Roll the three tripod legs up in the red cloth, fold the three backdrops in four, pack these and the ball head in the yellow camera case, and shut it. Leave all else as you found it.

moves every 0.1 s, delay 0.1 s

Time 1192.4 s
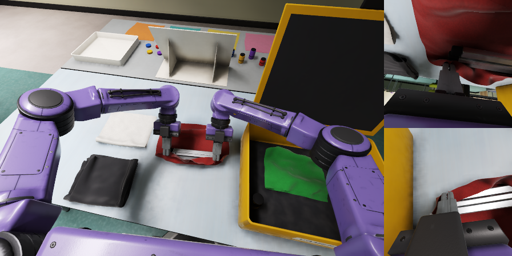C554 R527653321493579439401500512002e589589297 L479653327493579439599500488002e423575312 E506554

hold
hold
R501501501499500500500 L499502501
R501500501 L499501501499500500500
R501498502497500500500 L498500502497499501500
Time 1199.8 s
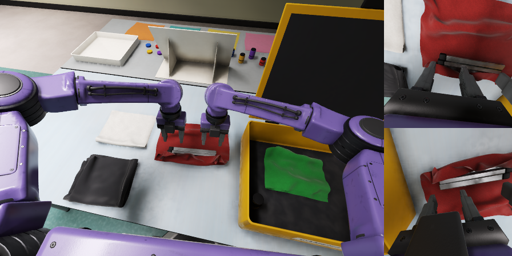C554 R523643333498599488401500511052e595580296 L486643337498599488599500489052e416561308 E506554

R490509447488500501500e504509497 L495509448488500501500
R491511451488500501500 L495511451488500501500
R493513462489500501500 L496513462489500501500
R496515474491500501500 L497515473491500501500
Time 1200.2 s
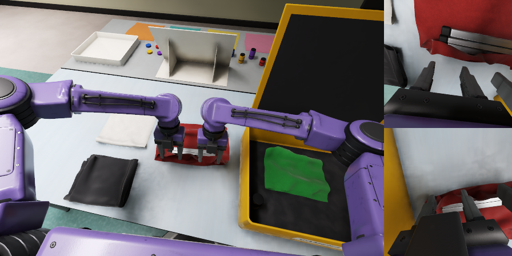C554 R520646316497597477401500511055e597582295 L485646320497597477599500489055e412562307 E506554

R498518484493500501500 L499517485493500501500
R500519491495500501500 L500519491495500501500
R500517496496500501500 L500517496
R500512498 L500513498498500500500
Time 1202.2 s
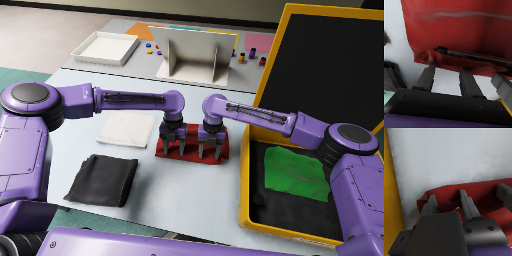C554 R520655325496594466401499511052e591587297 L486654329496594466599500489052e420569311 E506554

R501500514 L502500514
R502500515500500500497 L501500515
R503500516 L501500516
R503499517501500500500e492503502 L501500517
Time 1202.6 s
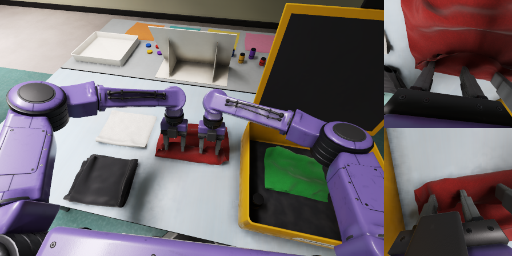C554 R521654329496594466401499511052e588587298 L487654333496594466599500489055e423570312 E506554

R504498519503500500500 L501498520503500500500
R506496522507500499500 L500496523506500499500
R510489526511500498500 L496488528511500498500
R514480529514500498503 L493480532514500498500e489489496
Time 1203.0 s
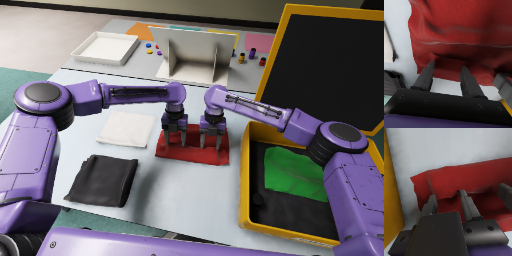C554 R522654336496595470401499511052e586587298 L487654340496595469599500489055e425570313 E506554

R518474531515500498500 L490474533515500498500e486488495
R519472529514500499500 L489472531514500499500
R515477523511500499500 L491477525510500499500
R511483516507500499500 L493483518507500499500
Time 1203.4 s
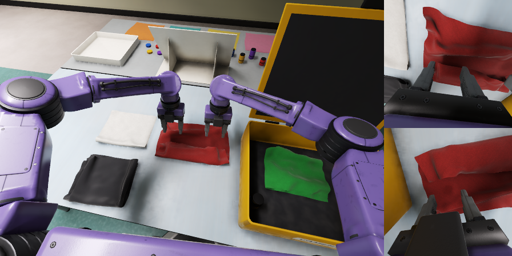C554 R528646346498599485401500511055e590582298 L484646351498599485599500489055e421566311 E506554

L496491510
R503496504 L498496505502500500500
R501499501501500500500
L500500500
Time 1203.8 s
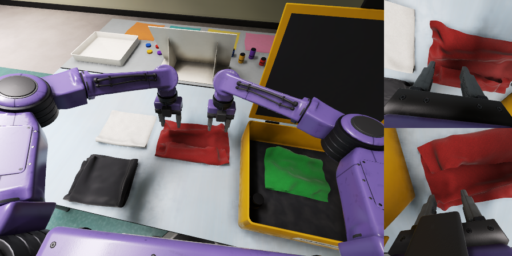C554 R530643349499599490401500511055e591580298 L482643354499599489599500489055e420564310 E506554

hold
hold
R501502503500500500497 L499502503
R502505507501499500496 L499504507501501500496
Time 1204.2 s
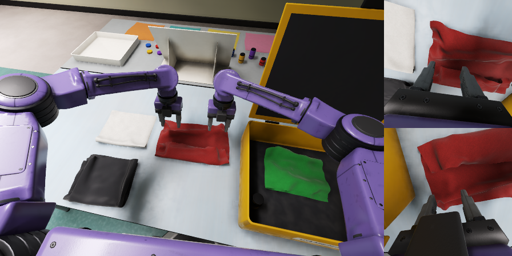C554 R530643349499600490401500510055e592580298 L482643354499599490599500489055e420564310 E506554

R505509514502499500500 L498509515502501500500
R507514520503498500496 L497513522504502499496
R508517525504497499500e489514502 L497517527505502499500
R509520527505496499497 L496519529505502499497
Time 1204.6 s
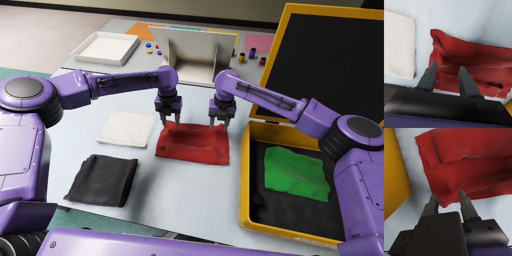C554 R532646354499600492400500509047e590581298 L482646359499600492599500488047e421566311 E506554

R508520525505496499500 L497520527505502499500
R507520522505497500500 L497520523506502499500
R505518515505497500500 L498518517e504515502
R503517510 L498517511504501500500
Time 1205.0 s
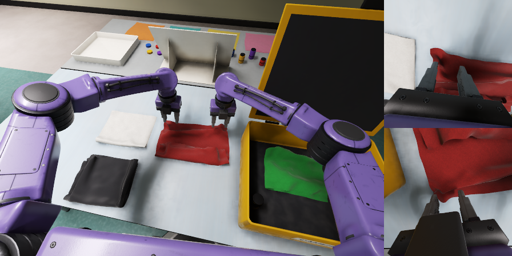C554 R534653362500600497400500505044e587586298 L481652368500600497599500486044e424570312 E506554

R501516506503498500500 L499515506503501500500
R500515503501499500497 L500514503
R500512502 L500513502
R500510501 L500511501
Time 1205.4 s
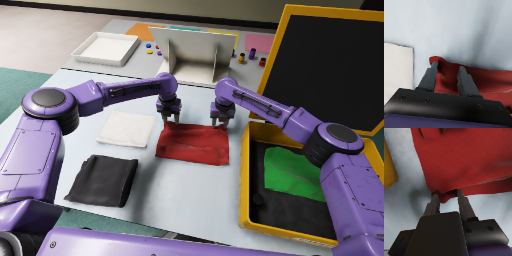C554 R535658364500600500400500503041e585589298 L480658370500600500599500485044e425575313 E506554

R500507501 L500508501
R501505500
L500502500
R500501500
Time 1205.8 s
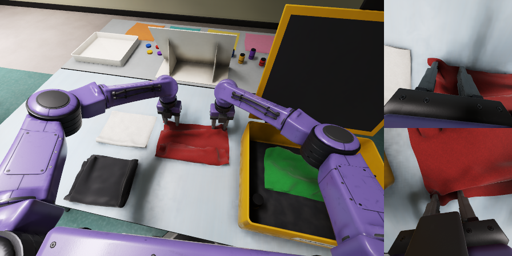C554 R535661364500600500400500503041e584590298 L480660370500600500599500484044e426576313 E506554

hold
hold
R500500500
L500500500
hold
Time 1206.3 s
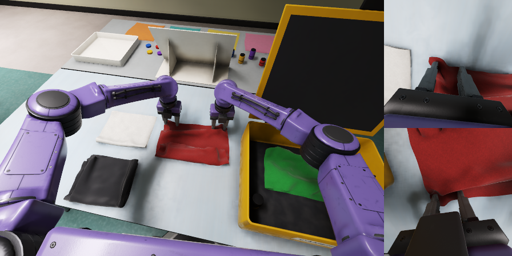C554 R535661364500600500400500503041e584590298 L480661370500600500599500485044e426576313 E506554

R500501500 L500501500
R500502500 L500502500
R500503500 L500503500
R500504500 L500504500
R500504500 L500504500
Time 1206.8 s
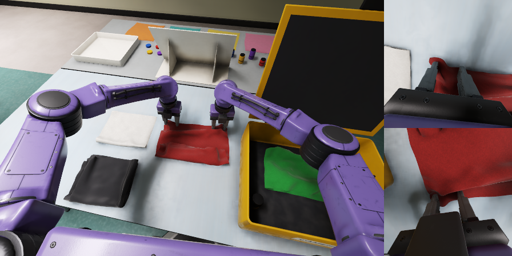C554 R535661364500600500400500503041e584590298 L480661370500600500599500485044e426576313 E506554

R500505499 L500504500500500500497
R499504499500500500496 L501504500500500500493
R499505499 L501505499
R498504500500500500495 L502504499500500500495
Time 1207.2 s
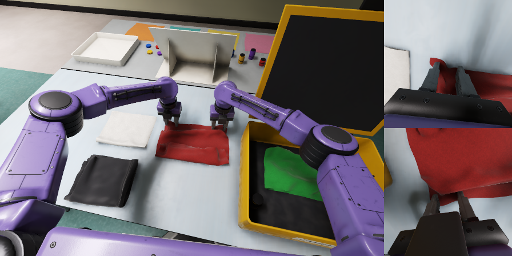C554 R535662364500600500400500503037e584590299 L480662371500600501599500485037e427577313 E506554

R497504500 L503504499
R497504500500500500494 L504504500499500500495
R496504500 L504503500
R496504500499500500495 L504503500499500500494
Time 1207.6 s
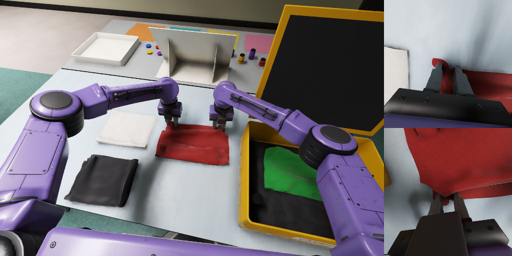C554 R534662365500600500400500503026e583590299 L481662371500600501599501485027e427577314 E506554

R496504500 L504504500
R497503500499500500495 L503504500500500499495
R497504500 L503503500
R497504501500500500494 L503503499500500499494
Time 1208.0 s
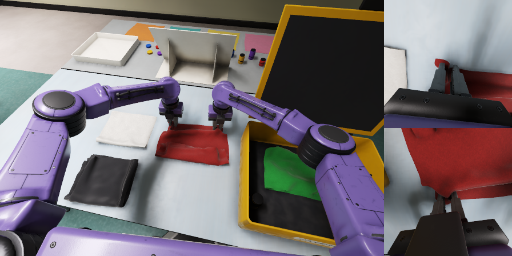C554 R533662365500600500400500503016e582590299 L482662371499600500599501485016e428577314 E506554

R497504501 L504503499
R497503501500500500497 L503504500500500500497
R497504500 L503504500
R497504500500500500495 L502504500499500500495
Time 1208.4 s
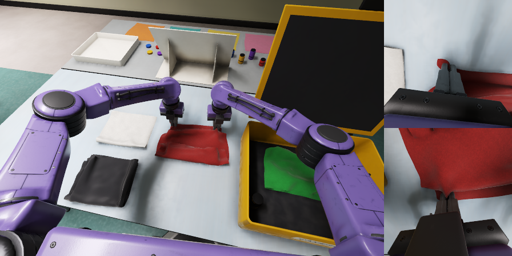C554 R532662365500600500400500503006e582590300 L483662370500600501599500485006e429577314 E506554

R497504500 L503503500
R497504500
R498504500499500501500 L502504500
L501504500500500500500
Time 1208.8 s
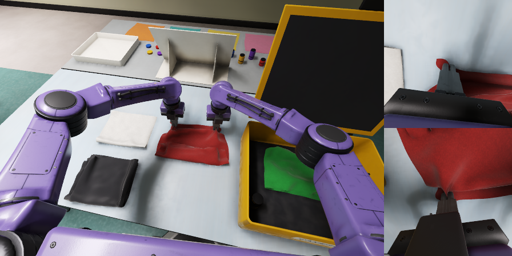C554 R531662365501600501400501503002e581590300 L484662370500600500599500485002e429577314 E506554

hold
hold
hold
R499502501 L501502502
R500499503499501500500 L501500503
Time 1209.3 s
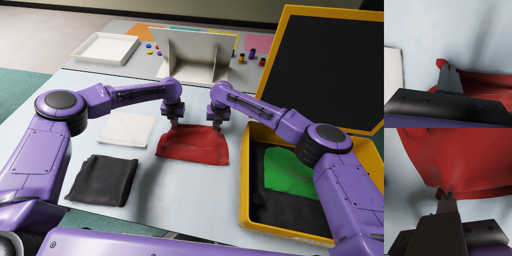C554 R531662365500600500400500503002e581590300 L484662370500600501599500485002e429577314 E506554

R501495505499503500500 L501495505499499500500
R502489507500504500500 L501489506
R502483504501504500500 L501482505501499500500
R501478500503503500500 L500478501502499499500
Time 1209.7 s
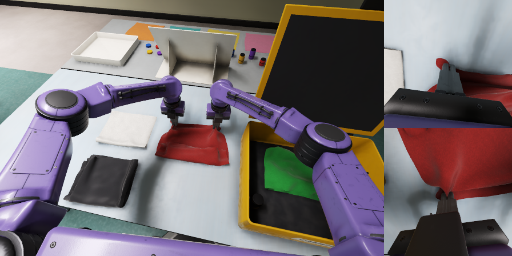C554 R531661365500600499400500506002e580589299 L484661371500600500599500486002e430576314 E506554

R501476496503501500500e514491499 L499476497503500499500
R500475493504500500500 L499475493504500499500
R500476491504500500500 L498476491504500500500
R499476488504500499500 L498476489504500500500
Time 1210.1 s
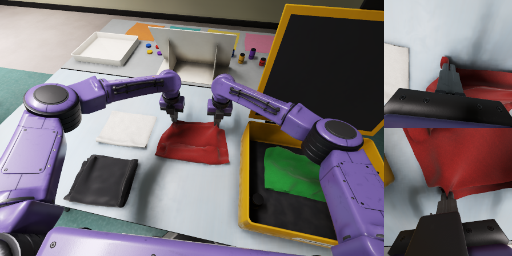C554 R532653365500600503400500508002e584586299 L484653371501600503599500486002e427572313 E506554

R499477486503500499500 L498477487503500500500e483486494
R499478485503500499500 L498478486503500499500
R498481485503500500500 L497481485504500499500
R498483485504500500500 L496483486504500499500
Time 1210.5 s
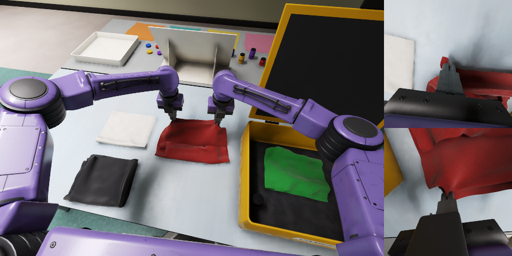C554 R531645361501600508400500508002e590581298 L484646367501600507599500486002e421566311 E506554

R499485484504500500500 L497485484504500500500
R499485483504500499500e513494495 L497486484504500500500
R499487481504500499500 L497486482504500500500
R498487480504500499500 L497488481504500500500
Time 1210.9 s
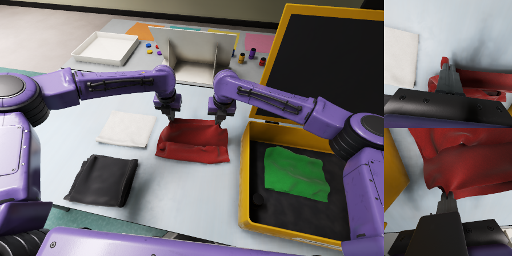C554 R531640356501599512400500508002e595578296 L483640362502599513599500486002e416562309 E506554

R498488479504500499500 L496488479504500500500
R498489478504500499500 L496489478504500500500
R498490477504500499500 L496490476504500499500e483494489
R498491476504500499500 L496491476504500500500e483495489
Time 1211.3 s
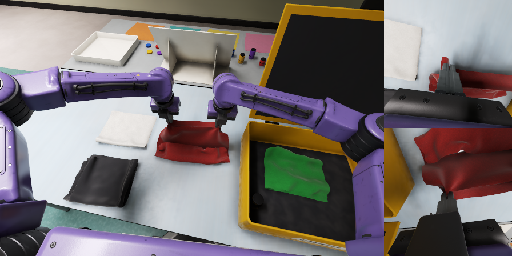C554 R530636349502598517400500508002e599576294 L482636355502598517599500486002e411558305 E506554

R498492477504500499500 L496493476504500500500
R498494478503500500500 L496494479504500500500
R499497483502500500500 L497496483
R500498488 L498498488
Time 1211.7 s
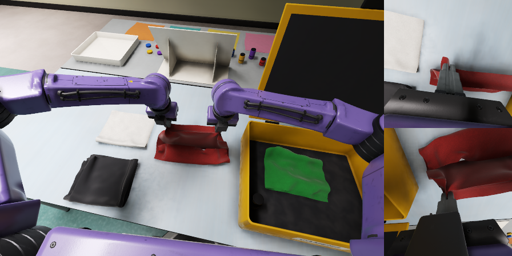C554 R529633342502597522400500508002e603573293 L481633348503597522599500486002e405556302 E506554

R501500493501500499500
R501500497
hold
hold
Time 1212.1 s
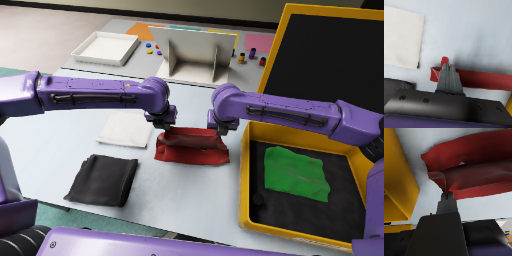C554 R528633338502597524400500508002e604572292 L480633345504597523599500486002e404555301 E506554

hold
L499500500
R501499500 L499499499501500501500
R500497499 L499497498
R500495498501500499500 L499496496502500500500
R500494496502501499500 L499494495502500500500
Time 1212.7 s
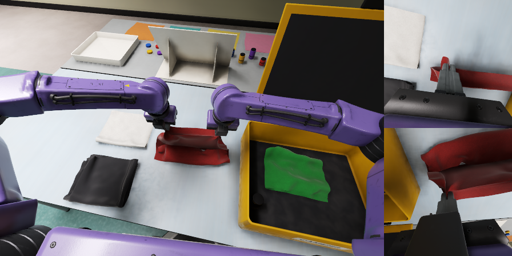C554 R528633338502597524400500508002e604572292 L480633344503597524599500486002e404555300 E506554

R499493495503501499500 L499493494503499500500
R499493495e502499499 L499492494
R499493495502501500500 L499493494503499500500
R499493495502501500500 L499493494
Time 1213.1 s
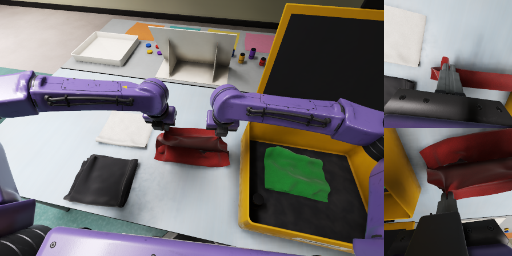C554 R528631337503596526400501509002e604570292 L480631343504596526599500487002e403554299 E506554

R499493494503501500500 L500493494503500500500
R499493494503500499500 L499492493
R499493494503500499500 L499492493503500500500
R499494494 L499492493503500500500
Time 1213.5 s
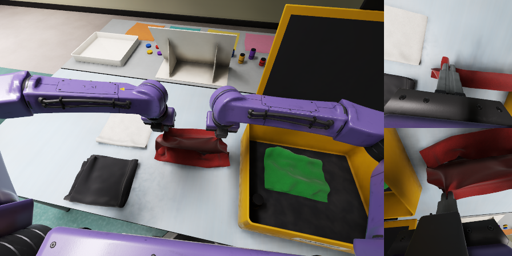C554 R528629335504596529401501510002e605570291 L480628341504595529599500488002e402553298 E506554

R499493494503500500500 L499493493503500500500e496500496
R499494494 L499493494503500500500
R500495494503500500500 L500494494
R500496495 L500495495
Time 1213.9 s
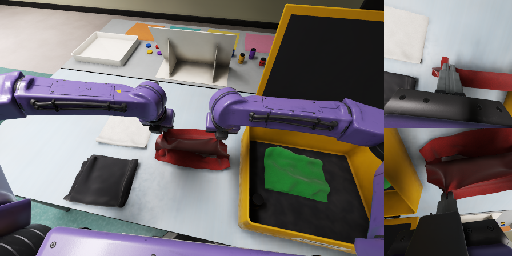C554 R527626333504595532400501510002e605568291 L479626338504594533599501488002e400552297 E506554

L500497497501500500500
hold
hold
hold
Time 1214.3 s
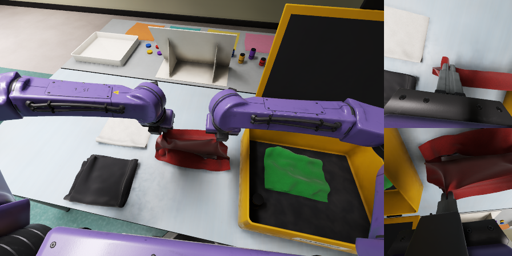C554 R527625332504594534401501510002e605567290 L479625337504594534599501488002e399552296 E506554

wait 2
R500500498 L500500498
R499500495 L499500495499500500500
R499501490498500500500 L499502491498499500500
R498502485497501500500 L498503487497499500500
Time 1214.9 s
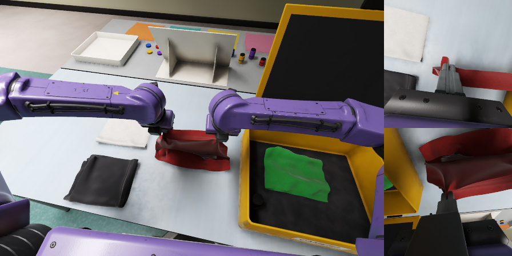C554 R527625331504594534401501510002e605567290 L479625336504594534599500488002e399551296 E506554

R498504481496501500500 L498504483496499500500
R497506478496501501500 L498506481496500501500
R497507477496501501500e502502499 L498507479496500501500
R497508477496501501500e500505500 L498509479495500501500
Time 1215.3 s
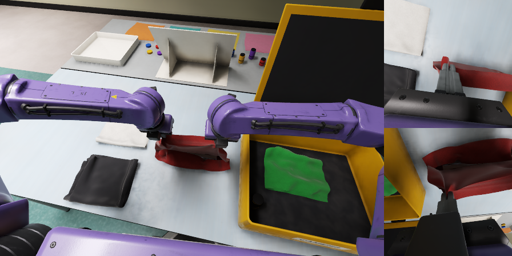C554 R526627325504595530401501511002e606566290 L479626331503595530599500488002e398551295 E506554

R498509478495501501500 L498509479495500500500
R497510479495500500500 L498510481495500500500
R497511481495500500500 L498511481495500500500
R497512481495500500500 L498512481495500500500
